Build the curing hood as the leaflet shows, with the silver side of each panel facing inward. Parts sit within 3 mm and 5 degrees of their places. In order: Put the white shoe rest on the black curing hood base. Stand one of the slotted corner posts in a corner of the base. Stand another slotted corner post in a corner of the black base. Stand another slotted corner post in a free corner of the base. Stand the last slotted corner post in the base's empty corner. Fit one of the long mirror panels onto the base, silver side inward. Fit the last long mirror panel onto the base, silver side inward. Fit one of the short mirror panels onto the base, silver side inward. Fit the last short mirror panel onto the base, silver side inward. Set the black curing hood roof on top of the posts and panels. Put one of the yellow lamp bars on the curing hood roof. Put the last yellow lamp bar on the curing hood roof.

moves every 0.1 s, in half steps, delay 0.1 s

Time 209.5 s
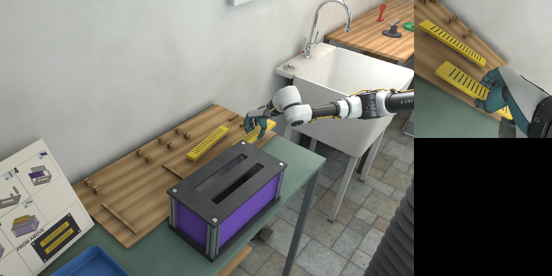C536 R558705540500600500424500565034t516522624i521570626m504570625r487570621l472567610e658665533

R501494498
hold
hold
R500482493
R499466486
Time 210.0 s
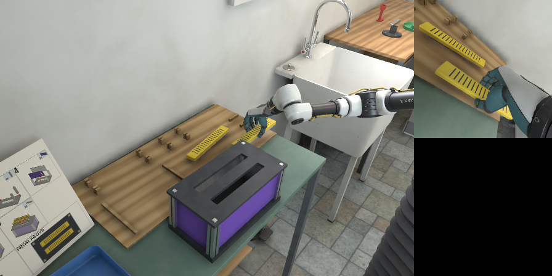C536 R558704540500600500424500565034t516522624i521570626m504570625r487570621l472567610e658665534

R497444477
R493426468
R491408460t499515497r501499500
R493402456
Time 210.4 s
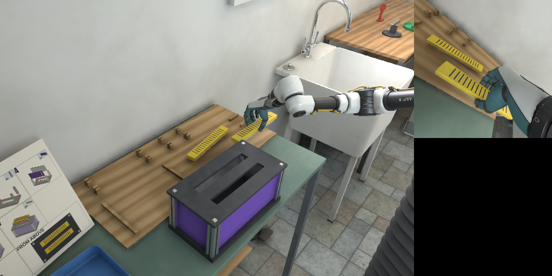C536 R557691534500600500424500565034t516522624i521570626m504570625r487570621l472567610e654663533

R491398455
R490400454
R488406449
R488420442
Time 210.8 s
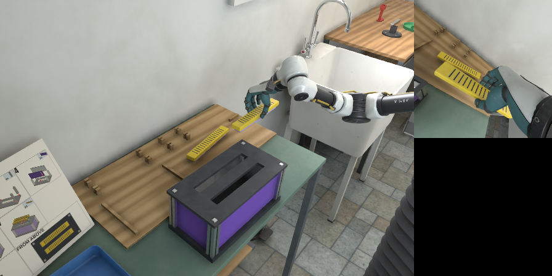C536 R554670525500600500424500565034t515522624i521570625m504571625r488571622l472567610e643664525

R484444425
R480464412499500502500
R479482402
R477492398
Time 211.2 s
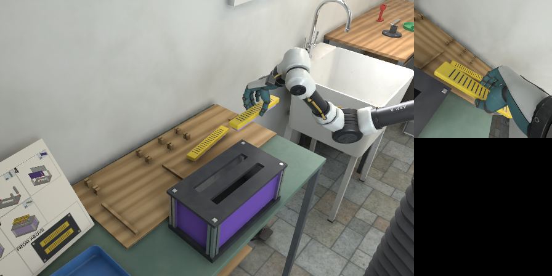C536 R550660508499600499424500565034t515522624i521570625m504571625r488571622l472567610e627667502

R476496395
R477496393
R477496393
R477498393499498502500
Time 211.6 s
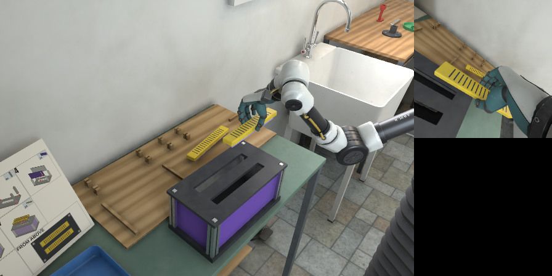C536 R545660489499600500424500565034t515522624i521570625m504571625r488571622l472567610e620668475

R478502396
R478506396
R478514399
R480524404497500501500
